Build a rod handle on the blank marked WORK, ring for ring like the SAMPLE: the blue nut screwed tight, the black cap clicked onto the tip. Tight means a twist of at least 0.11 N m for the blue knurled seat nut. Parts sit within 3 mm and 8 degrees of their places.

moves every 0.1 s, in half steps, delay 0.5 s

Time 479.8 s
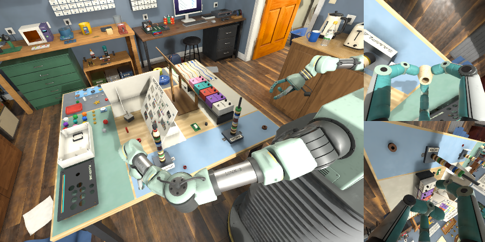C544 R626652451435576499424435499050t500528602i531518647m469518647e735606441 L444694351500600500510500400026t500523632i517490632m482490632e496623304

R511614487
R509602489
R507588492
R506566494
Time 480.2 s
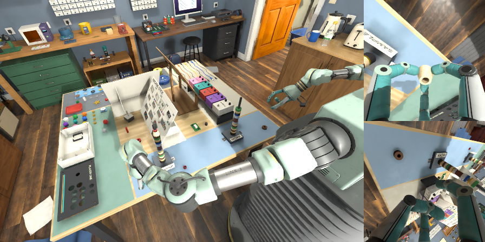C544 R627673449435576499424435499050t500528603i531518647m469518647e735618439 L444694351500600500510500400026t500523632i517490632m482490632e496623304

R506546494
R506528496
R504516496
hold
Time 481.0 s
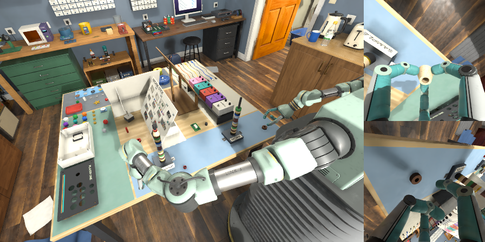C544 R629700447435576499424435499050t500528602i531518647m469518647e733630437 L444694351500600500510500400026t500523632i517490632m482490632e496623304

hold
hold
hold
R504498500
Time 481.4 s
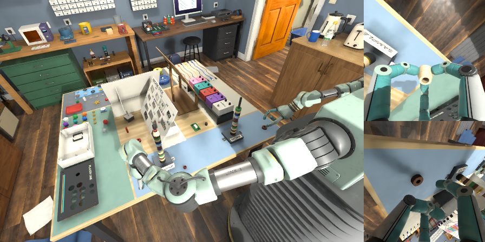C544 R629701447435576500424435499050t500528602i531518647m469518647e733630437 L444694351500600500510500400026t500523632i517490632m482490632e496623304

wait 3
R504516500
R506534500
R508548500
R506550500500502502500
R504540500
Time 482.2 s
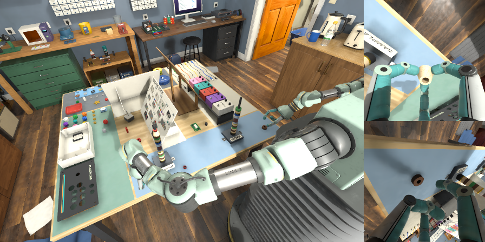C544 R629701447435576499424435499050t500528603i531518647m469518647e733630437 L444694351500600500510500400026t500523632i517490632m482490632e496623304

R502530498
R502514500500500500500
hold
hold
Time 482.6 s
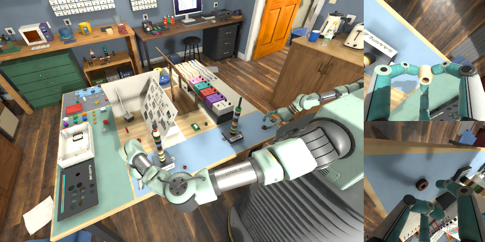C544 R630708447434575500425434499050t500528603i531518647m469518647e732634436 L444694351500600500510500400026t500523632i517490632m482490632e496623304

hold
Ri495497500m505497500
Ri496498501m504498501
Ri496498501m504498501
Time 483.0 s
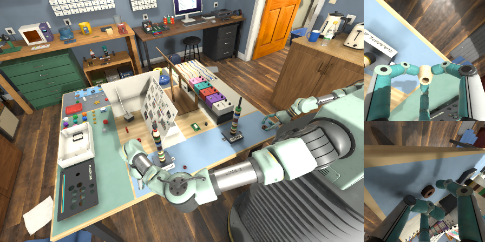C544 R630712447434575500425434500050t500528603i531518647m469518647e731636435 L444694351500600500510500400026t500523632i517490632m482490632e496623304

Ri496498501m504497501 Li495503498
Ri495497500m505497500
Ri494497500m506496499
Ri494497499m507496499
Ri494497499m507496499
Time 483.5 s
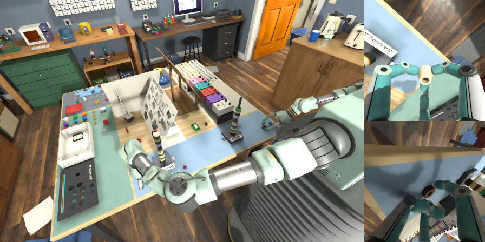C544 R630712447434575500425434500045t500528603i528516647m473516648e731636436 L444694351500600500510500400026t500523632i517490632m482490632e496623304

Ri493496499m507497499
Rm509497497
Rm510497497
hold
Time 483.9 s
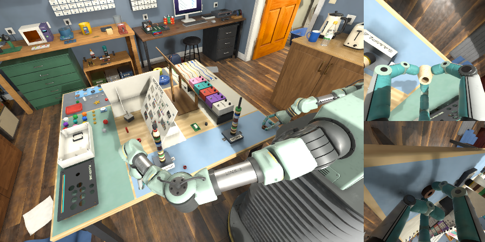C544 R630712447434575500425434500038t500528602i523513648m478513648e731636436 L444694351500600500510500400026t500523632i518490632m483490632e496623304

Rm511498497
R502498498
R502482498
R498460496
R490434495
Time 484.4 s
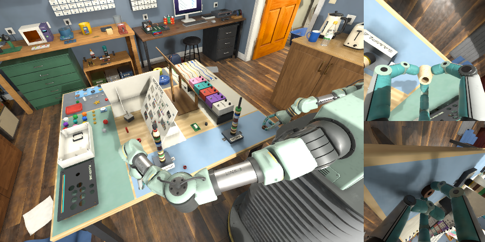C544 R630712448434575500425434500035t500528603i522511649m480511648e731635436 L444694351500600500510500400026t500523632i518490632m483490632e496623304

R477414491
R461400488e486466525
R447390485
R439384484
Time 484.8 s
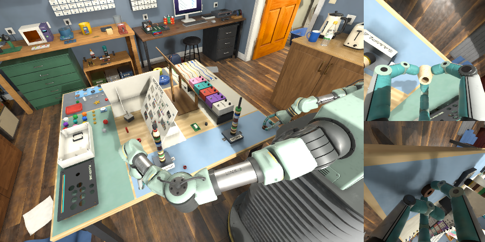C544 R630711447434575500425434500034t500528603i524510649m481510648e731635436 L444694351500600500510500400026t500523632i518490632m483490632e496623304

R437382482
R437380482
R439380480
R439380480
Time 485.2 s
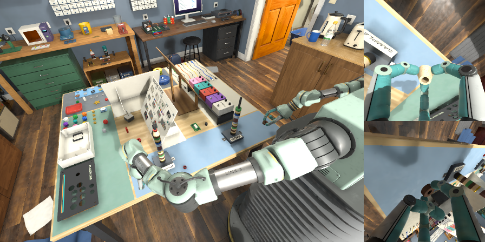C544 R624694446434575500425434500034t500528602i524510649m481510648e730629439 L444694351500600500510500400026t500523632i518490632m483490632e496623304

R439382480
R437380480
R437380482
R437380480
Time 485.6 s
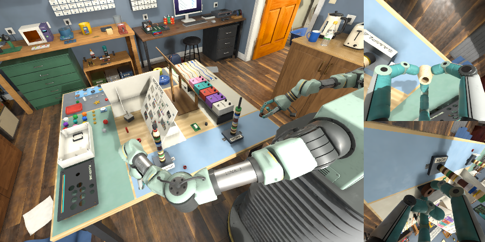C544 R614676443434575500425434500034t500528603i524510649m481510648e724625444 L444694351500600500510500400026t500523632i518490632m483490632e496623304

R437382480
R429390478
R420402477
R414428475
